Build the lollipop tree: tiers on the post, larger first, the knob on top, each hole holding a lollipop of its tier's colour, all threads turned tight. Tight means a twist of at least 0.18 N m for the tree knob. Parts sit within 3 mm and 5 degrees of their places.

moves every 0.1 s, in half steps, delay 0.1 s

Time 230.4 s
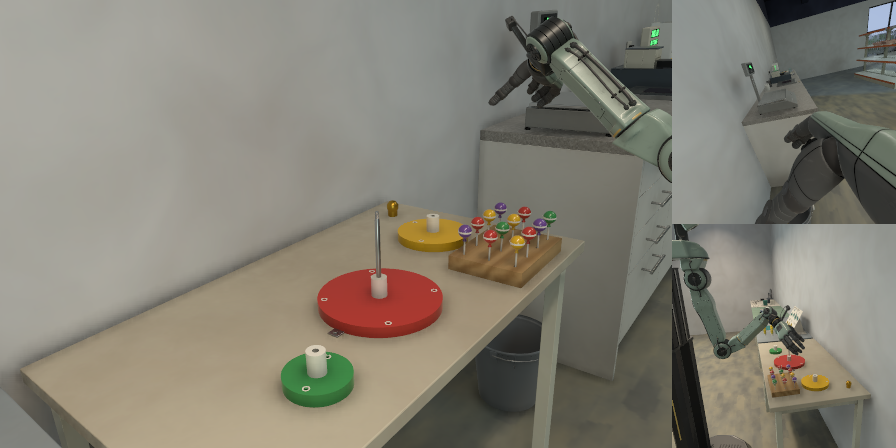C520 R603551596462567564585497553115t519487648i527625649m505626650r484626645e650565489

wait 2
Ri501500500m501500500r500488501
Ri502500500m502500500r500451492
Ri503500500m502500500r502430465
Rm502500500r503442438
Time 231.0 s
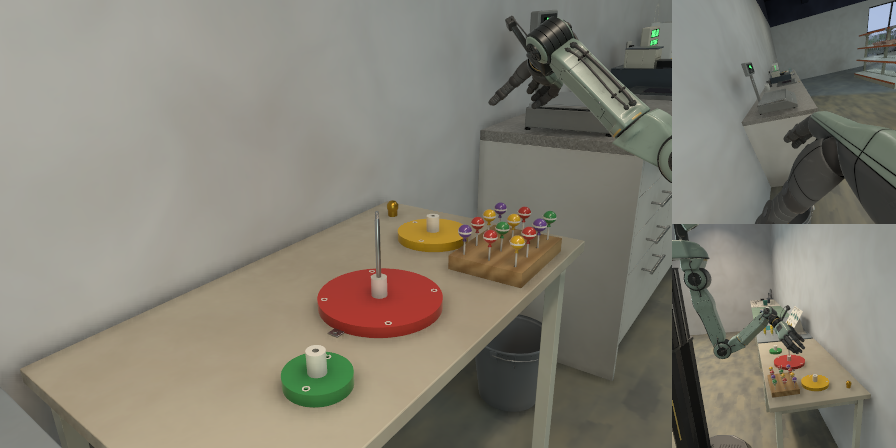C520 R603551596462567564585498553115t519487648i529625649m507626650r483574634e650565489

Rr503474446
hold
Rr500500492
Ri500499500
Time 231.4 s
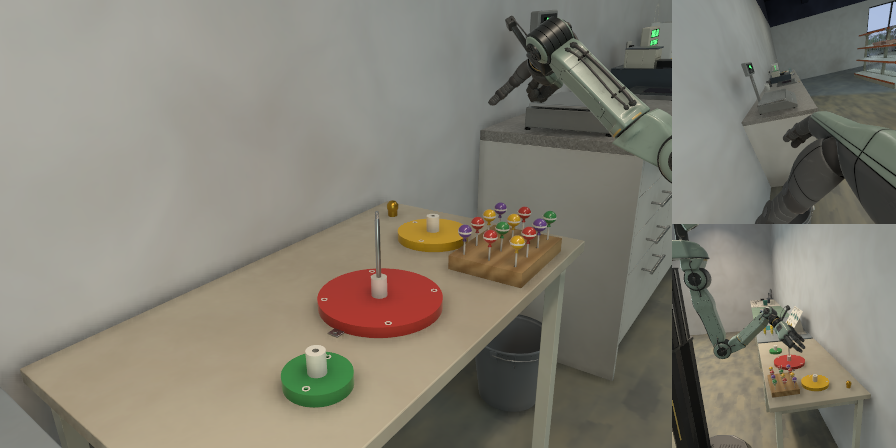C520 R603551596462567564585498553115t519487647i530625649m508626650r486548581e650565489

R493512496t500504501i500494501m500496500
R478530489498498499500t500507501i500491501m500493500
R465550481496498498500t500509501i500489500m500490500
R456564476495498497500t500510500i500490500m500490500
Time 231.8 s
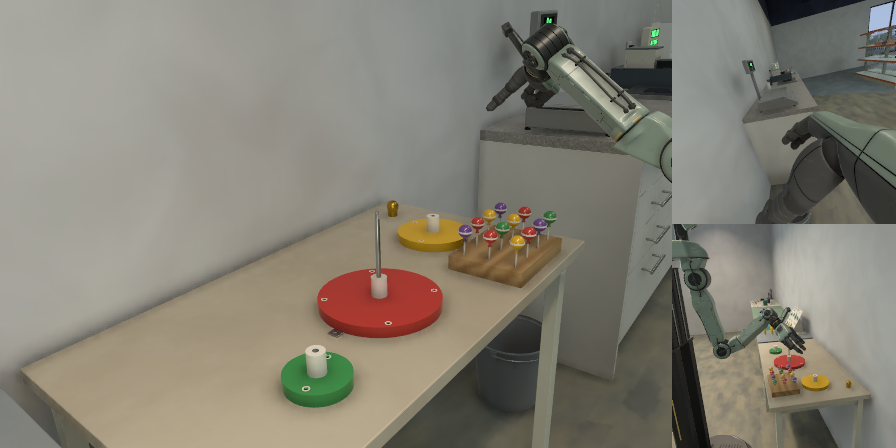C520 R599557594462568563584498554103t520494649i530615650m508619650r486548580e650566488

R452572472495496497500t500510500i500490500m500489500
R450574471495496497500t500511500i500490500m500489500
R450576471494496499500t500510500i500489500m500489500
R450574471494494499500t500511500i500490500m500490500
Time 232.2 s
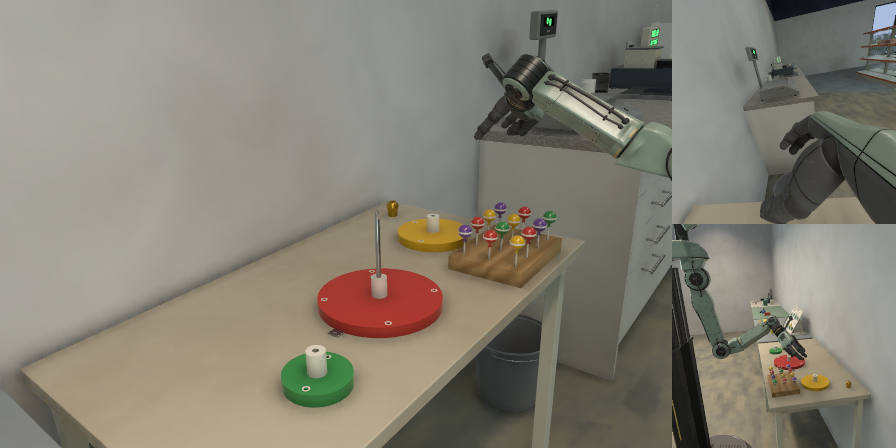C520 R588574587462571559583498556076t520507649i530601650m508604650r486548580e650566485

R452574472495494497500t500511500i500490500m500490500
R452574472493494496500t500510500i500495500m500489500
R452574472493494496500t500508500i500495500m500495500
R450574471495494497500t500502500m500495500
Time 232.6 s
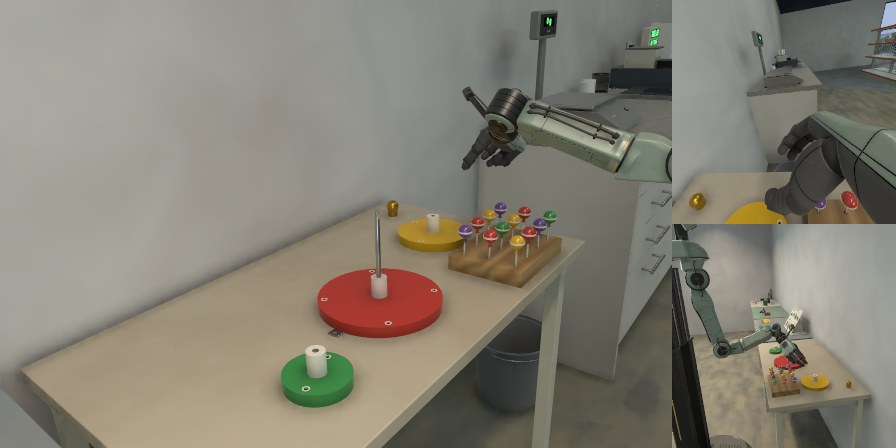C520 R576591581461574555581499559053t520520649i530592650m508592650r486548580e648566484

R451574473495494497500t500503500
R452572479492494498500t500503499i500497499m500497499r500500499
R461558488492496498500t501513498i500493499m500493498r500500497
R476540495t500501500i501500500m500499500r500501500
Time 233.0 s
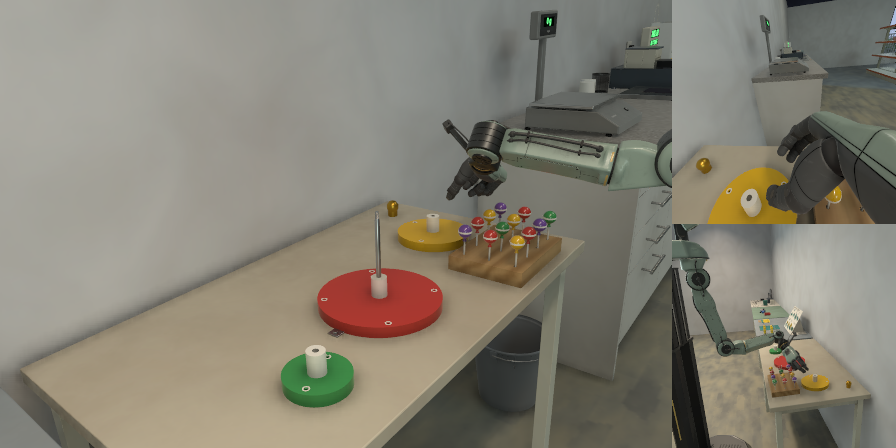C520 R566607576461577550579500562043t520526648i530587649m508587649r486548579e643564486

R487522500498498499500t499497501m500502501r500500501
Rt499494501
R500500500
hold
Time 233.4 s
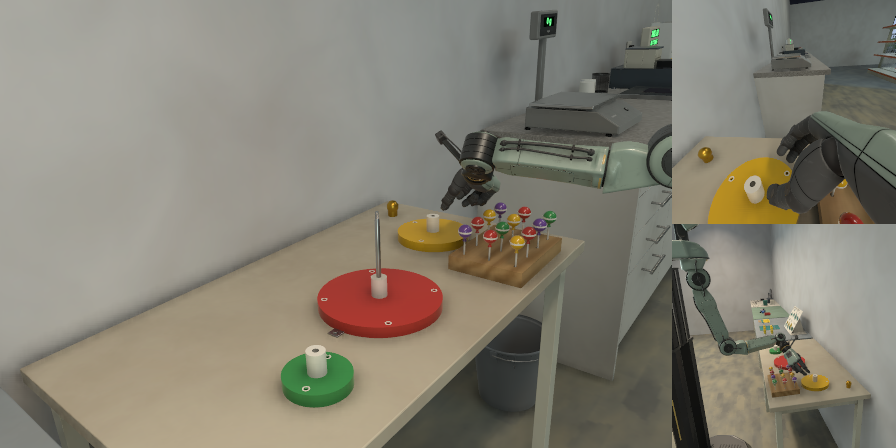C520 R564609576461578549578500563047t519523649i531589650m508589650r487548580e641564486

hold
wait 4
R489514508
R478530518
R469542527
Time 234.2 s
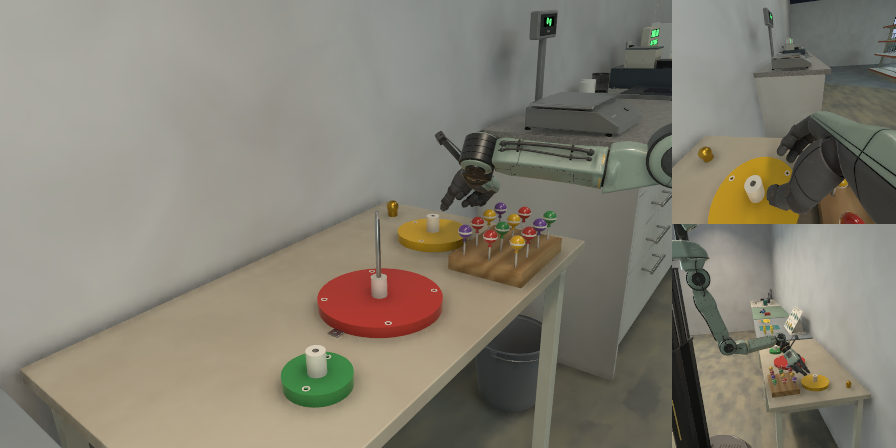C520 R563612578461578549578500563047t519523649i531589650m508589650r487548580e638563488

R467548531
R470548530
R473546527t500503500i500498500m500498500
R481534520t500507500i500495500m500495500
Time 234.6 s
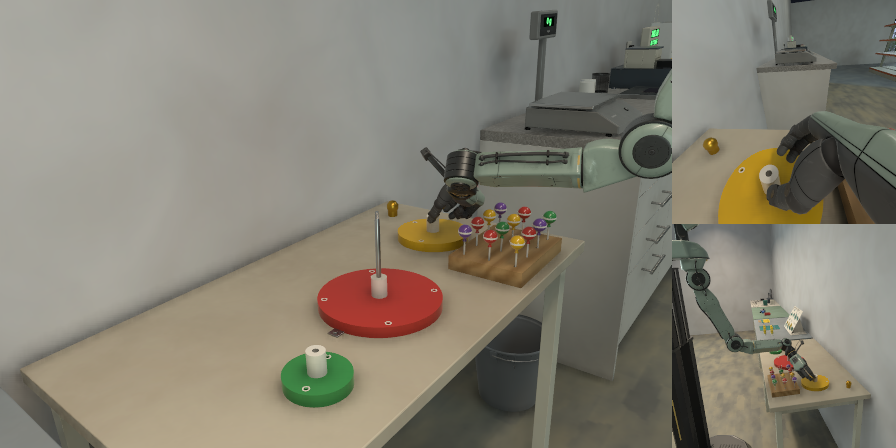C520 R556622584461578549578500563047t519523649i531589650m508589650r487548580e628559495

R489520513t500510500i500492500m500492500
Rt500511500i500490500m500490500
R500504500t500498500i500490500m500489500
Rt501506498i499499499m500500499r500500499
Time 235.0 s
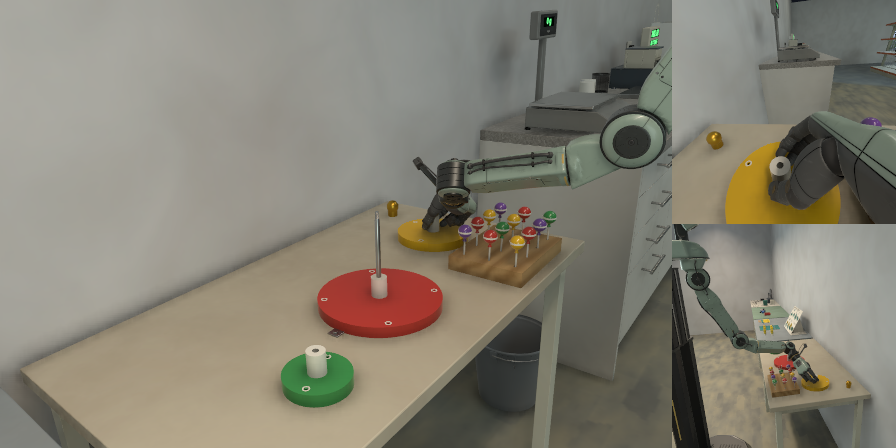C520 R554626587461578549578500563030t519531649i531579650m508580650r487548580e625557497

Rt501513496i499499498m500499498r500500496
Rt502521494i499496498m499497497
Rr500500496
R500498500500498500500t502517496i499493499m499492498r500500497
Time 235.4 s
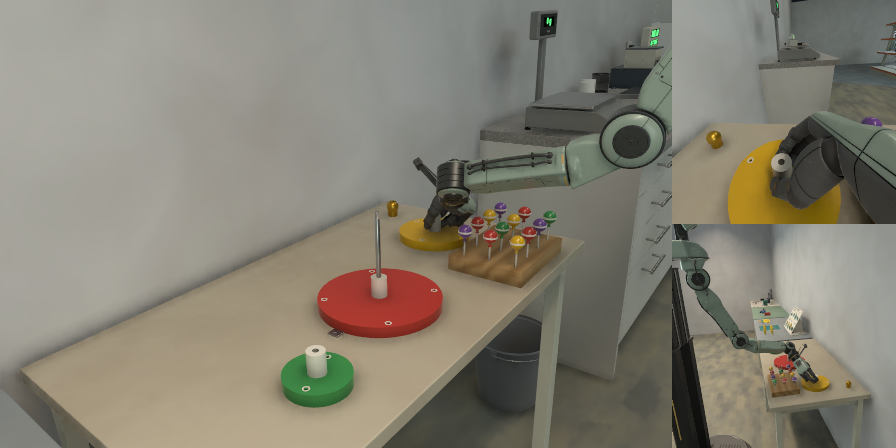C520 R554626587461578549578500563023t520536647i531577649m508579648r487548576e625557497

R499482497499492502500i499493498r500500497
R497462492499486502500i499492498m500491498r500501497
R492446476500478500500t501514497r500501497
R486438460500472500500t500510497i499495499m500493498r500501497
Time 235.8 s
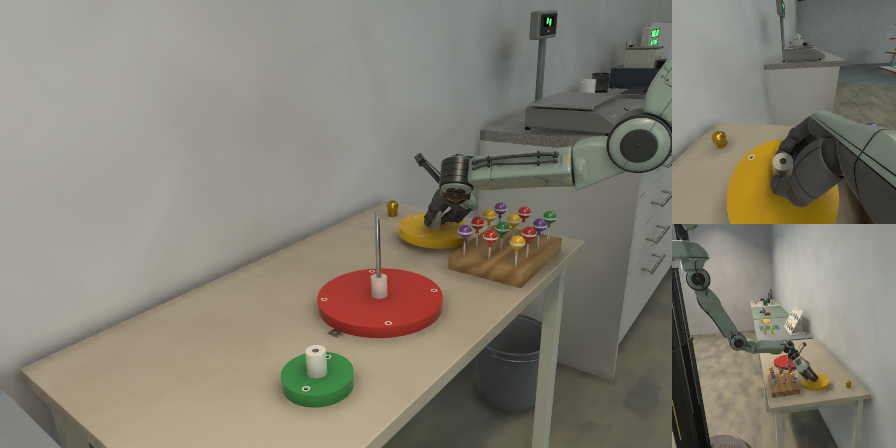C520 R553621585457578545573500569022t520536648i531577649m508579649r487549572e632560493

R482436446500470500500t500513497i499494499m500492498r500501497
R475438437502468501500t501516495i499493498r500501497
R469438431501464503500t501518495i499492498m500491497r500501498
R468440429499462502500r500502499
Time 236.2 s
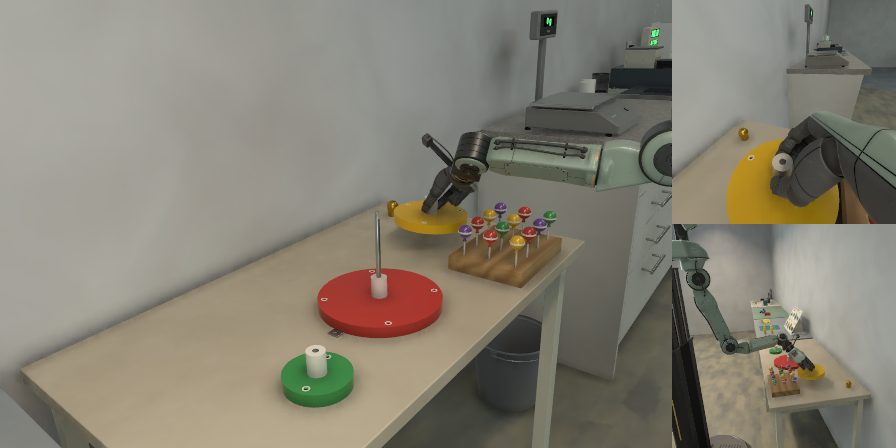C520 R548607572448578534554500584022t520536648i531576649m508579649r486550568e642564485

R466440428500462500500t501519494i499491497m500489496
R466440428500464500500
R466442428499464502500
R464442429499462502500
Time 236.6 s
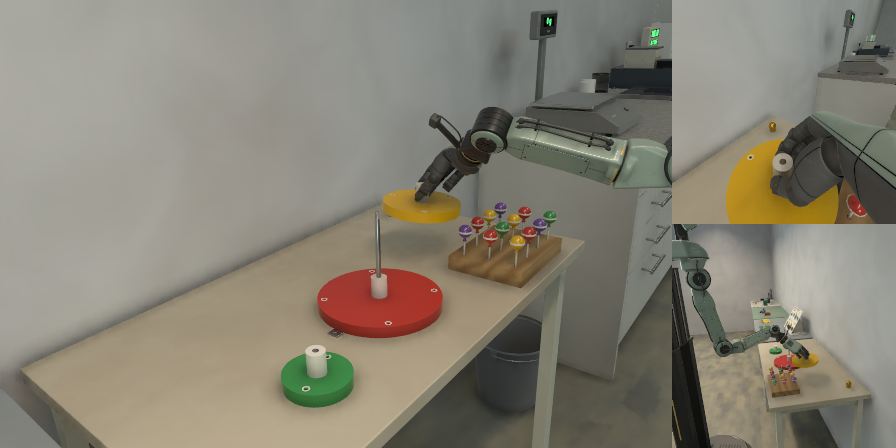C520 R540593555440578518529500596022t520536648i531576649m508578649r486552568e647566481

R462444428500462500500
R462444428499464502500
R461446425499464502500
R459450424500462500500
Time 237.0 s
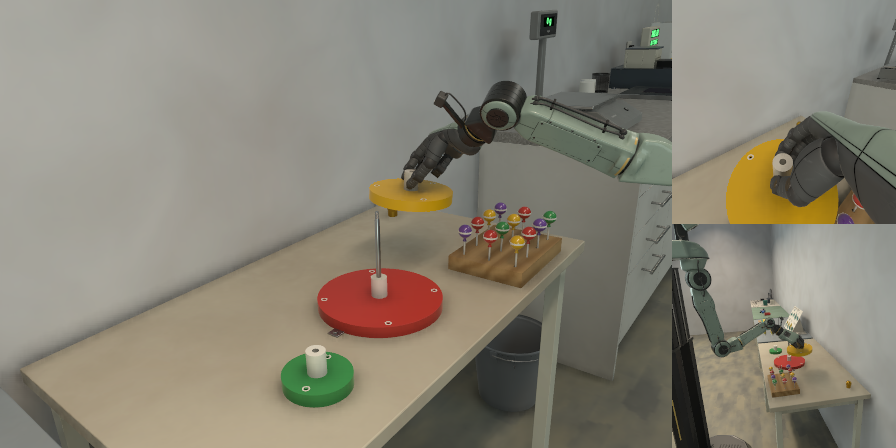C520 R531581538437578501501500600022t520536648i531575649m508578649r486552568e647566480

R457458421499462502500
R453466419497462501500
R451476418498464499500
R451488418499464502500
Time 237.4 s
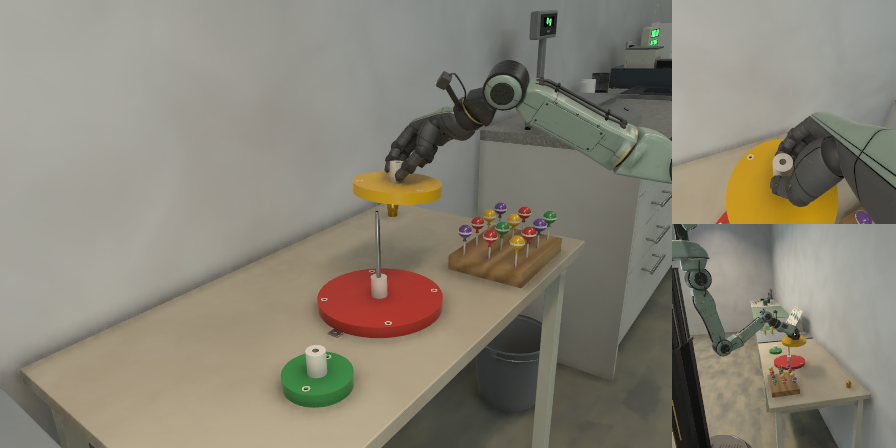C520 R522572520440578483472500596022t520536648i531575649m508578649r486552568e643565480

R458504428499468502500
R470516447497476501500
R483516471497484501500
hold
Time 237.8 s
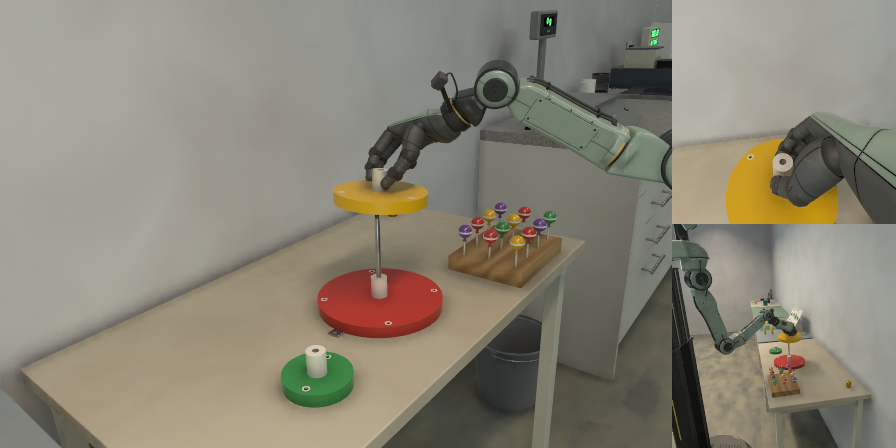C520 R514573506445578471454500589022t520536648i531575649m508578649r486552568e640565480

R500502500
hold
hold
hold
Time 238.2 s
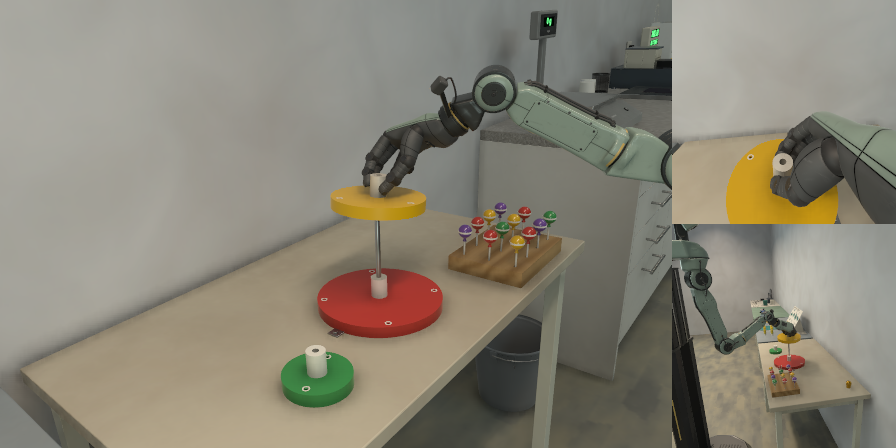C520 R513575504445578469451500587022t520536648i531575649m508578649r486552568e641565480

hold
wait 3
R500500496
R497502492
R497504492
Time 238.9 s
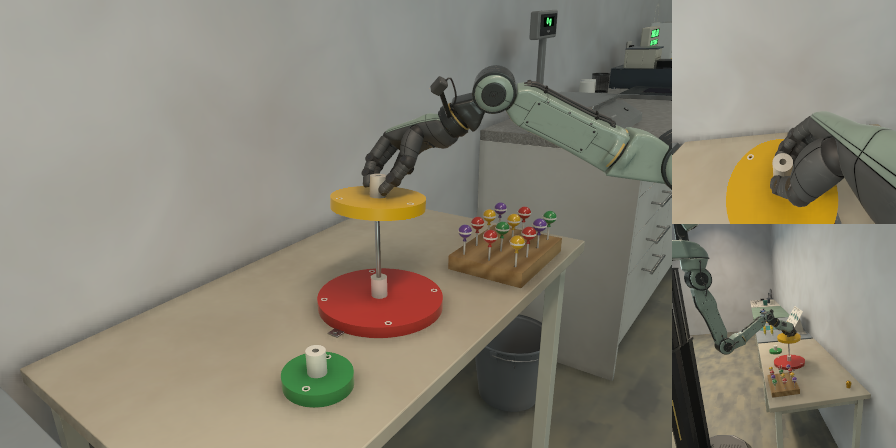C520 R513575504445578469451500587022t520536648i531575649m508578649r486552568e641565479

R499506497
R500508500
R502510501
R503510499
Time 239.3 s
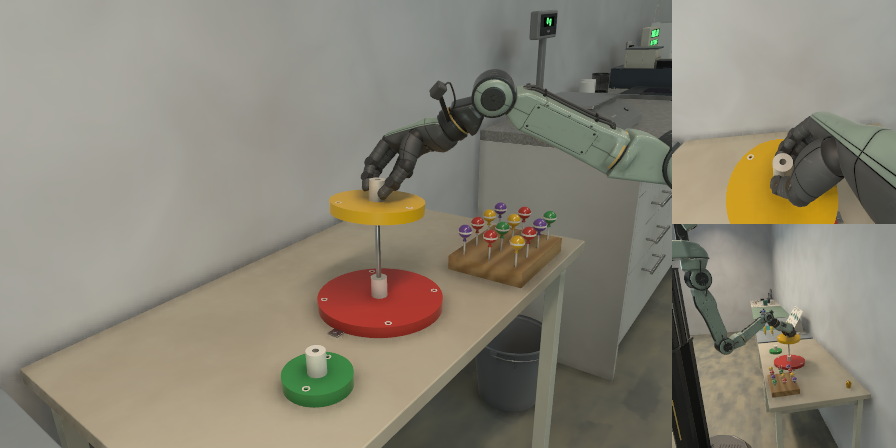C520 R513577503445578469451500587022t520536648i531575649m508578649r486552568e641565479

R500510500
R500506500
hold
hold
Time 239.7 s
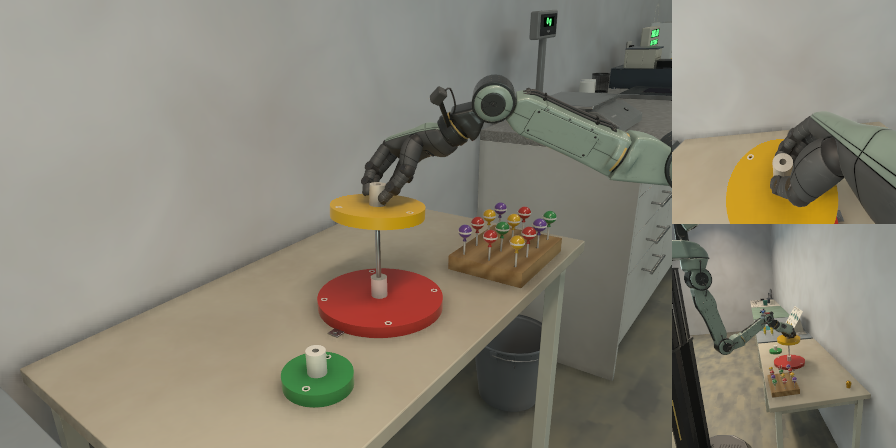C520 R513579503445578469451500587022t520536648i531575649m508578649r486552568e642565479

hold
R496514498507492495500
R494532495512484488500
R494548495510488489500
R496562498504494496500
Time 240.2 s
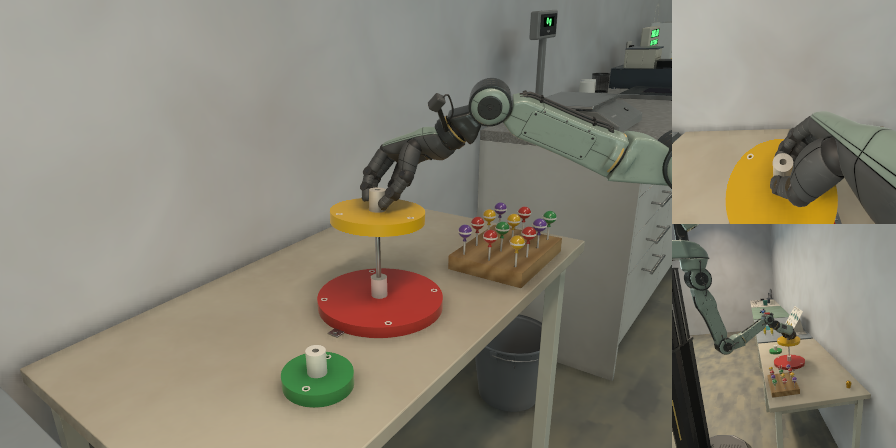C520 R512584502452582470445498584022t520536648i531575649m508578649r486552568e640564479

R500572500
R502576501
R502576501
R502572501
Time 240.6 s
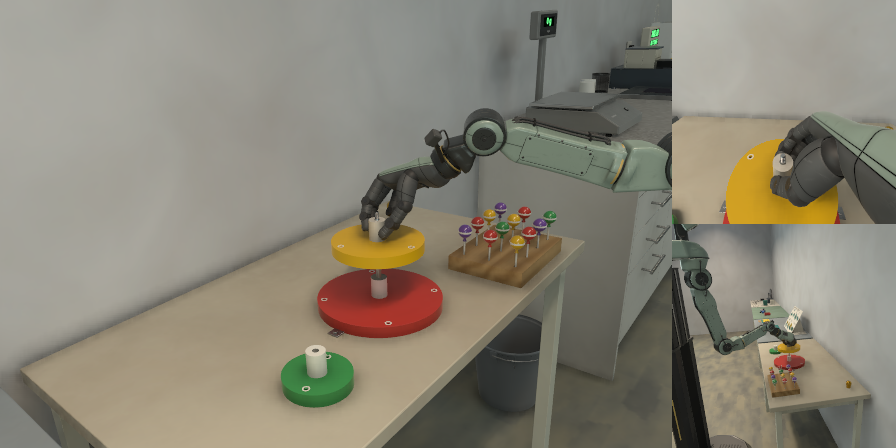C520 R512600502453583470444498583022t520536648i531575649m508578649r486552568e643565479

R502554501
R503532499
R503512499
Rt501519495i498492498m499488496
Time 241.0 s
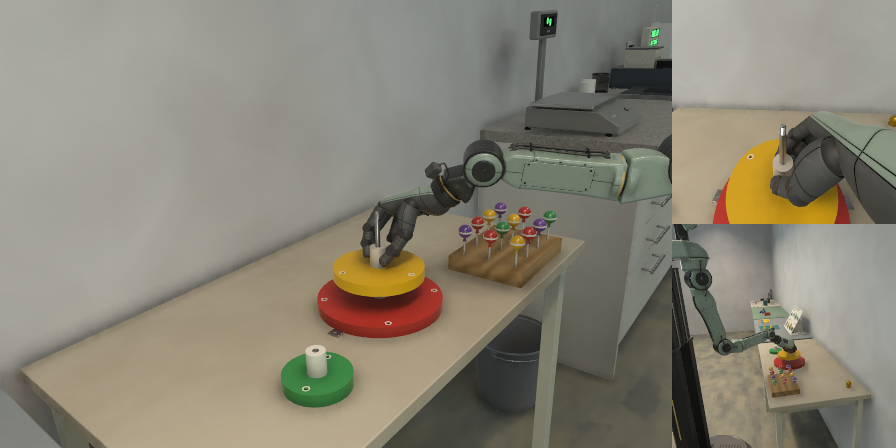C520 R512611502453583470444498583022t520536648i531575649m508578649r486552568e643565479

hold
hold
R500502500t500510498i499496499m500494498
Rt500500499i501500500m501500500
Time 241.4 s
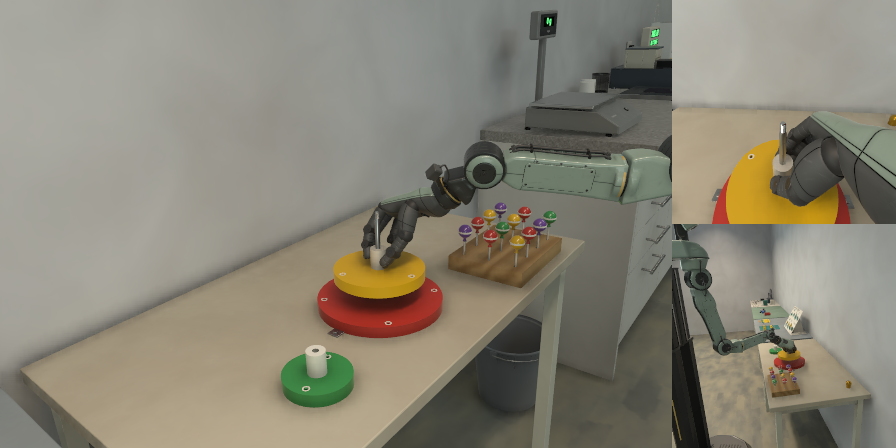C520 R512610502453583470444498583022t520536649i530576649m508578649r486552568e643565479

Ri501501500m500501500
Rt500500499m500501500
Rt499500500i500501500m500501500
R500500500t500499500i500501500m500502500
Rt500495500i500505500m500506500r500500501
Rt499490500i499509500m500511500r500498505
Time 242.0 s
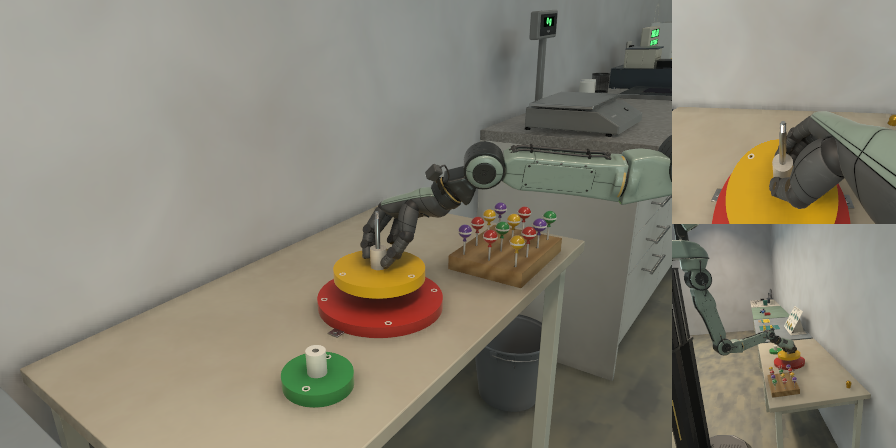C520 R512611502453583470444498583027t520533648i531578649m508580649r486552568e643565479

Ri499509500m500512500r500497508
Rm500510501r500497508
Rr500499506
Rr500500504
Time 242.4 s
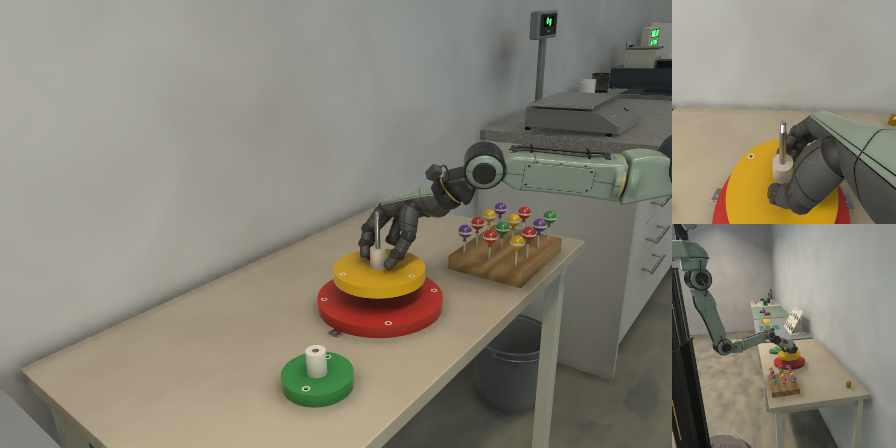C520 R512611502453583470444498583047t519524648i530587649m508593649r487549577e643565479

R503494504t500500501i500501501m500501501r500500502
R508484506m500499501
R510468507502500501500m500496500
R504450504504502502500m500495500
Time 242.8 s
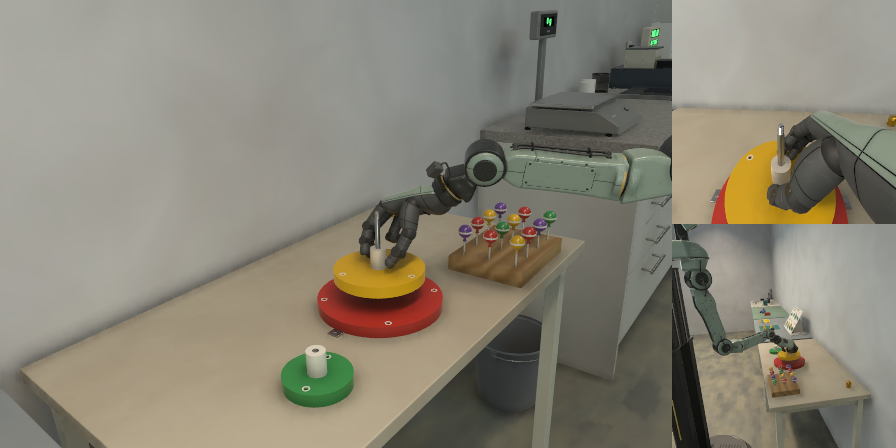C520 R513608503453583470444498583049t519524649i530589650m508594651r487549579e645565479

R489432495505502503500t500499500i500501500
R471420477504502504500m500499500
R460418460504502504500
R458424446504502506500
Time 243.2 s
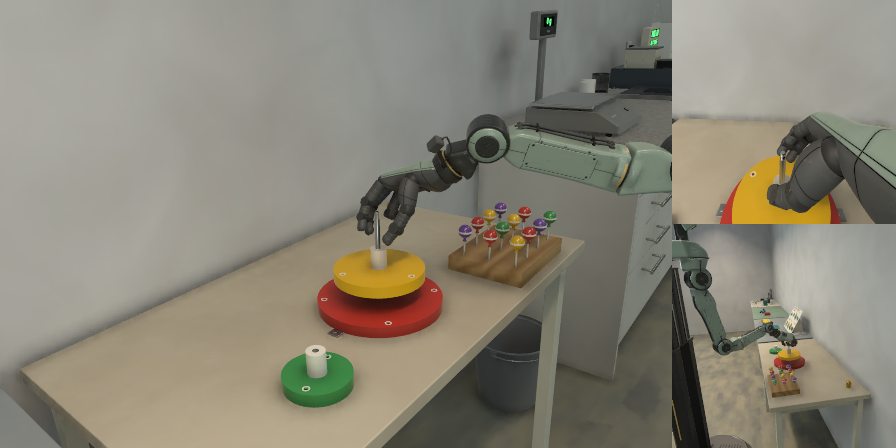C520 R509592500450583474446493584048t519523649i530590650m508590650r487549579e640564478

R460430436501500507500
R465438427498500508500
R471444419494498508500
R475450414491496509500
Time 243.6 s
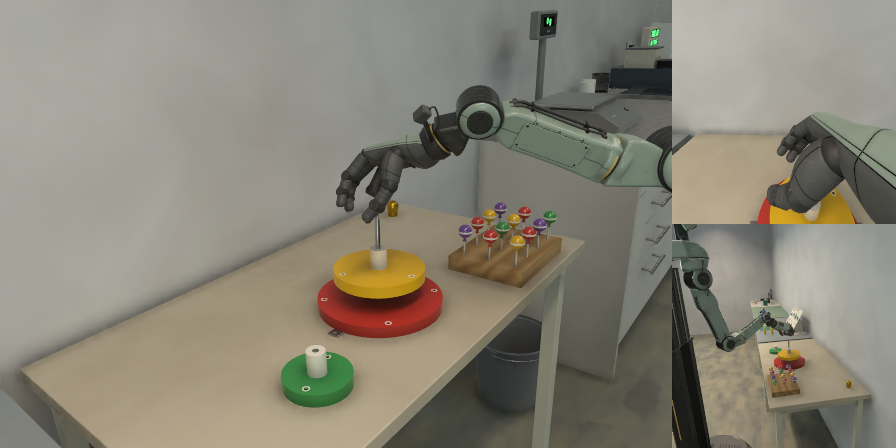C520 R501577485445580475447490584048t519523649i531590650m508590650r487549579e632562474

R482458411489496508500
R486464406487496509500
R489472405482494509500
R490480408479494510500
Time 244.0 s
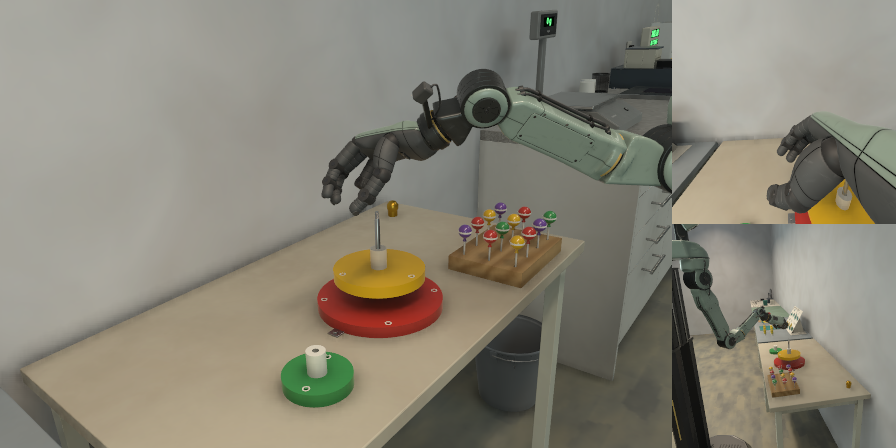C520 R496568465441573467445494583048t519523649i531590650m508590650r487549579e629561469

R487486422482496509500
R484496446488496507500
R486500471493496505500
R494502490
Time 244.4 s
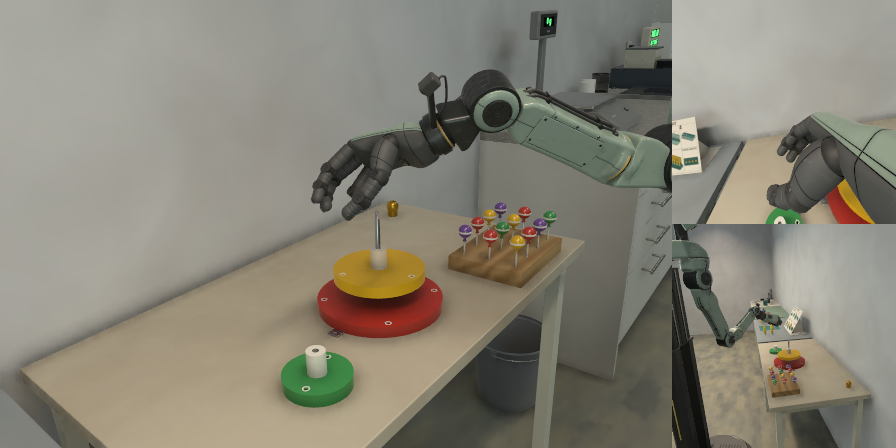C520 R493565449438565457443499582048t519523649i531590650m508590650r487549579e627560467

R500500500
hold
hold
R500502500
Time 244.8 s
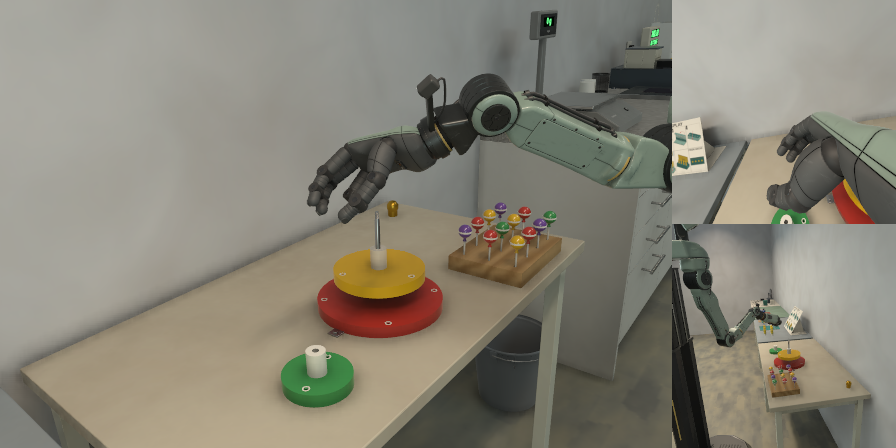C520 R492565448438565456442500581048t519523649i531590650m508590650r487549579e628560467

R500510500e498510499
R500522500e498522499
R500532500e498532499
R500538500e500538500
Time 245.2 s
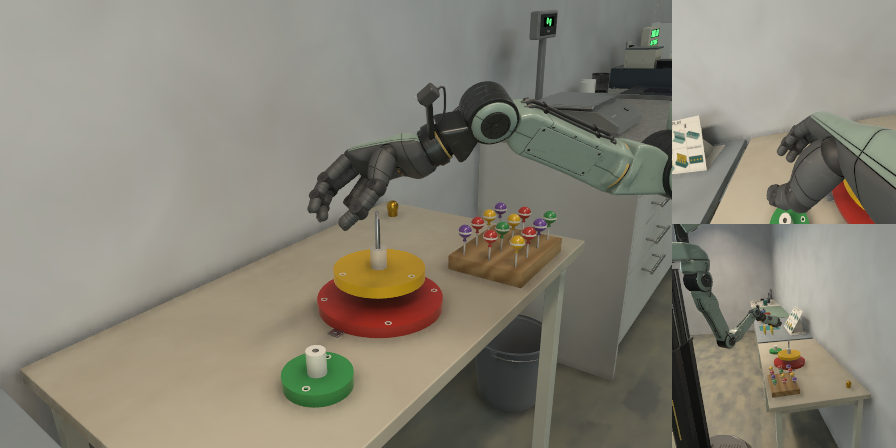C520 R492570448438565456442500581048t519523649i531590650m508590650r487549579e628565467

R500548500e502542501
R500550500e502542501
R502544501e500540500
R502540501e500540500
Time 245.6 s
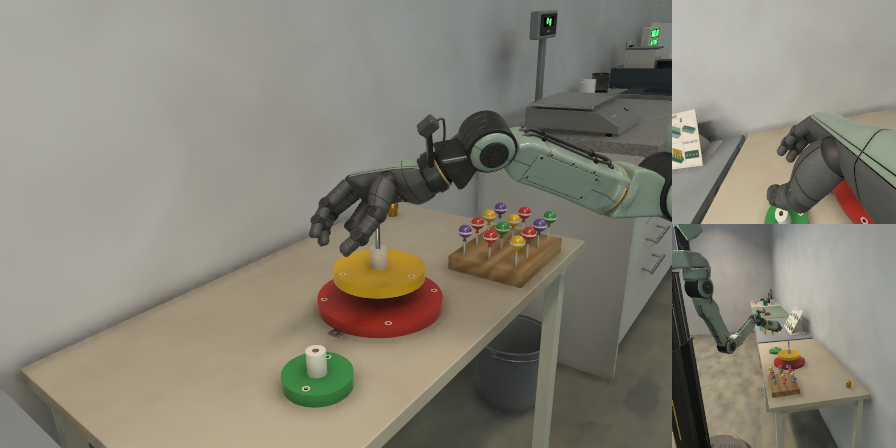C520 R492581448438565456442500581048t519523649i531590650m508590650r487549579e628574467

R500538500e498540499
R500540500e498540499
R500542500e500540500
R500540500e500540500
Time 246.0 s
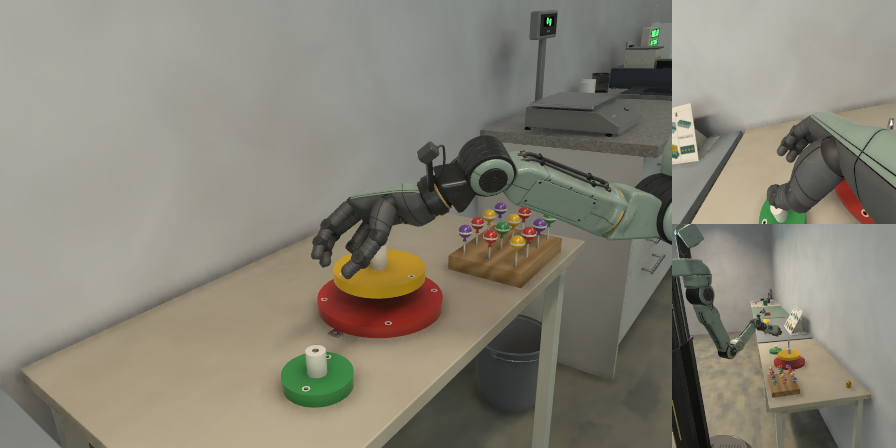C520 R492590448438565456442500581048t519523649i531590650m508590650r487549579e628583467

R500538500e498540499
R502538501e498540499
R502540501e500540500
R500540500e498540499
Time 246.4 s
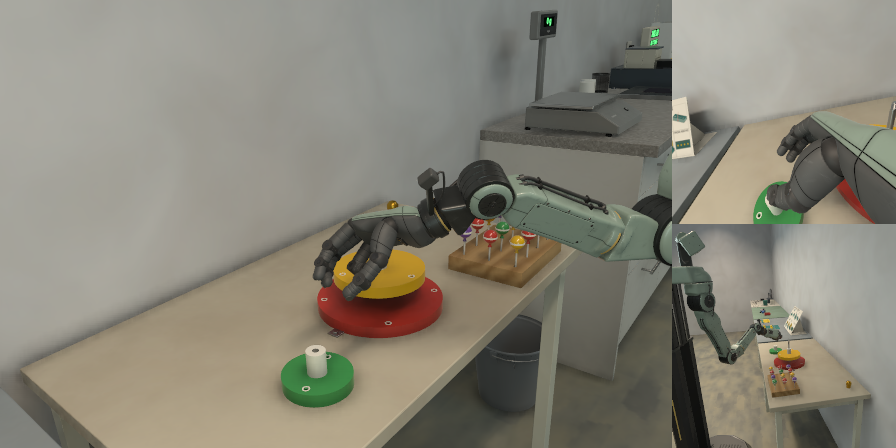C520 R492598448438565456442500581048t519523649i531590650m508590650r487549579e628590467

R500542500e498540499
R500540500e498540499
R500538500e498540499
R500538500e498540499
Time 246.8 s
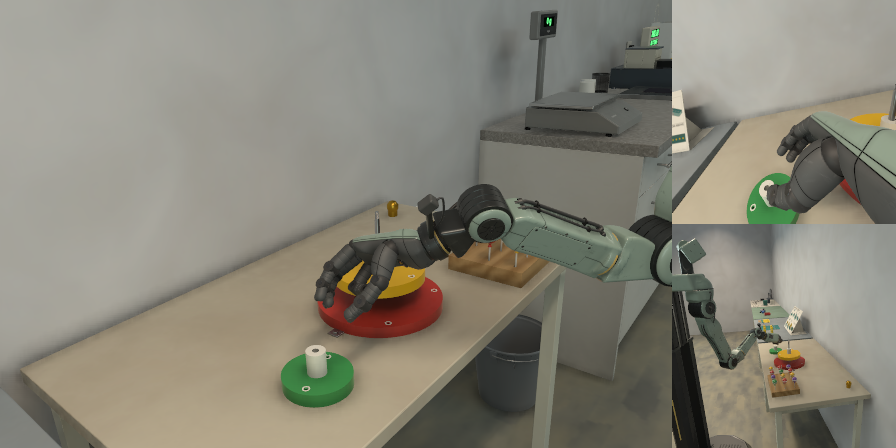C520 R492608448438565456442500581048t519523649i531590650m508590650r487549579e628601467

R500538500e498540499
R500534500e498540499
R500522500e496534500
R500510500e496518498
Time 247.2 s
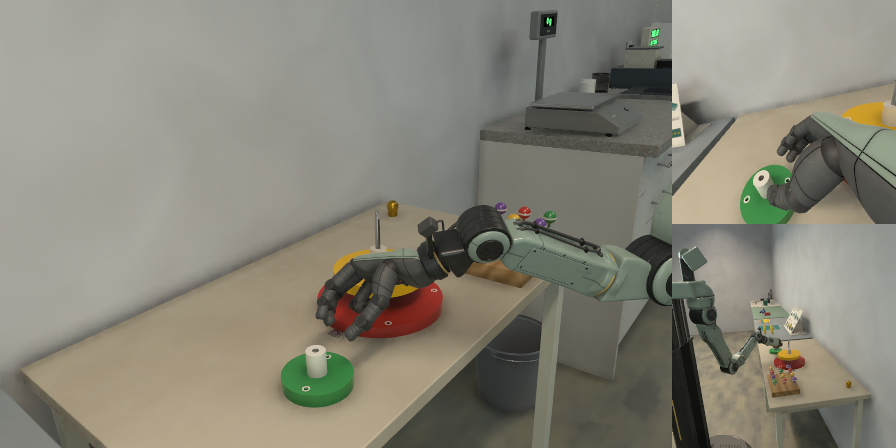C520 R492615448438565456442500582048t519523649i530590650m508590650r487549579e628610467

hold
hold
R502502501
hold
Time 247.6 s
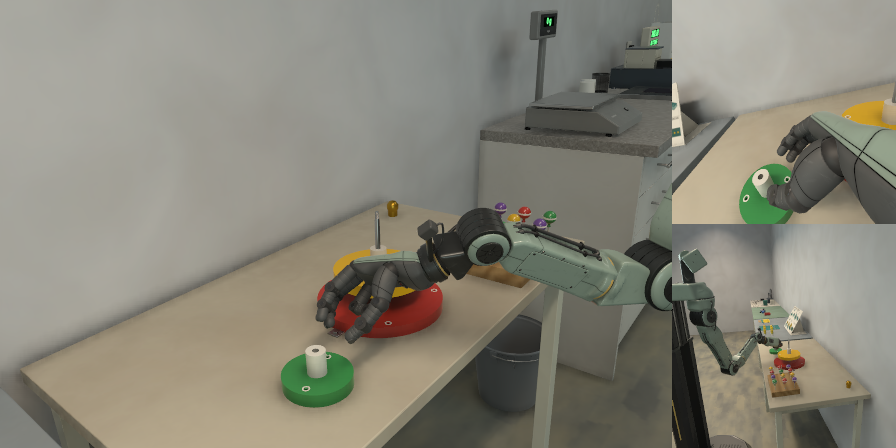C520 R492615448438565456442500581048t519523649i531590650m508590650r487549579e627610467

hold
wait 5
R486514488
R472528475
R465536472498500499500
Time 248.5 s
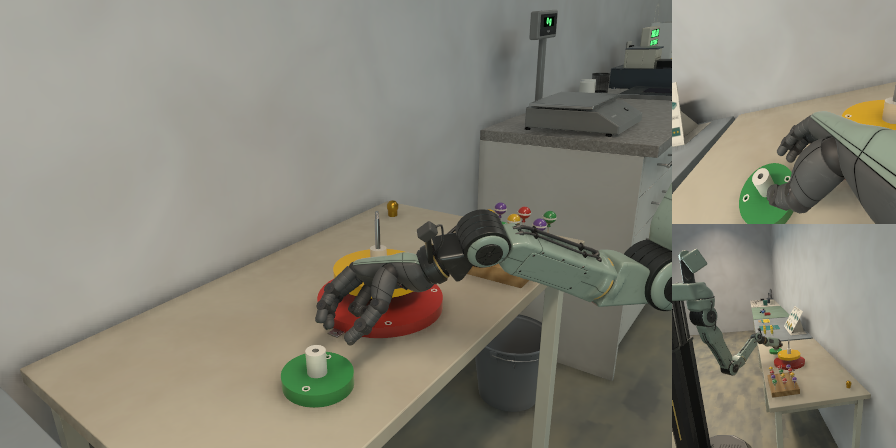C520 R490618447438565456442500581048t519523649i531590650m508590650r487549579e625609466

R463538471t500502500i500497500m500497500
R473530478t500506500i500493500m500494500
R484516488t500509500i500490500m500491500
R493508496t500511500i500489500m500490500
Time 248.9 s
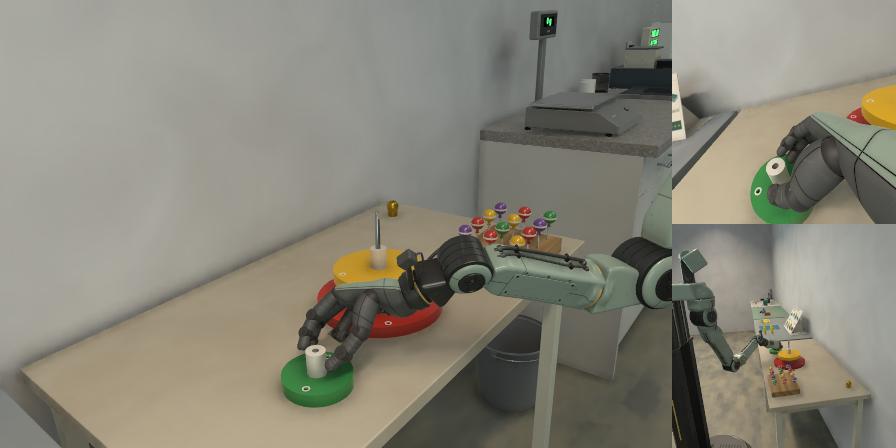C520 R483625441438564455442501581040t519526649i531585651m508586650r487549579e621607463

Rt500511500m500494500
R500500500t500499499i500494499m500494499
Rt501504498m500496498
Rt501513496i499493498m500493497r500500497
